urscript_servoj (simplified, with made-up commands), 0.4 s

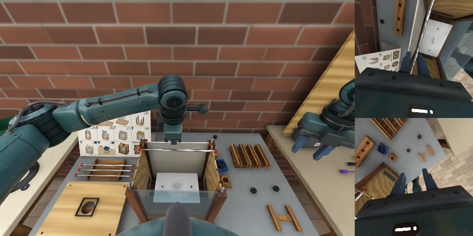R joints 122 81 -121 115 -85 88 -119, 374 -389 358, 0 0 -100, -48 -88 0, 44. L joints 78 17 -77 103 69 -101 -9, 440 12 346, 21 0 -98, -98 2 -21, 18. Torso joints 493. Base. Head 0 40. Camera 114 0 710, 77 0 -64, 0 -100 0
right: servoj([2.1270, 1.4152, -2.1148, 2.0026, -1.4921, 1.5442, -2.0736])
right: rq_move(153)
left: servoj([1.3643, 0.2996, -1.3375, 1.8054, 1.2058, -1.7556, -0.1648])
left: rq_move(214)
set_torso([0.493])
set_base([0.000, 0.000, 0.0000])
set_head([0.0008, 0.6983])

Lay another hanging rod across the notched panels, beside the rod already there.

left: servoj([1.3968, 0.5618, -1.3050, 1.8741, 1.3087, -1.7255, -0.3365])
set_base([0.000, 0.000, -0.0001])
set_head([0.0025, 0.6977])
